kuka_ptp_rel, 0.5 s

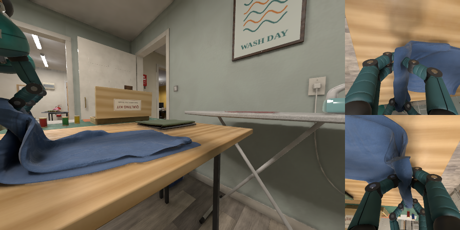R joints 156 16 -97 81 -70 73 157, 450 187 106, 28 3 -96, -42 90 -9, 0, tips 0 -4 143, 12 9 146, -12 8 145. L joints 144 80 -104 99 -68 77 -19, 559 246 106, 11 -10 -99, 45 -88 14, 0, tips 0 7 142, 12 -9 144, -12 -9 144. Torso joints 320. Base. Camera 175 -28 109, 95 -30 -6, -30 -95 0

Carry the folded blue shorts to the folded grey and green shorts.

R: PTP_REL {A1 2.66, A2 7.80, A3 0.61, A4 3.99, A5 0.33, A6 2.85, A7 -2.74}
L: PTP_REL {A1 2.88, A2 -7.23, A3 3.21, A4 -6.86, A5 1.66, A6 4.01, A7 2.03}
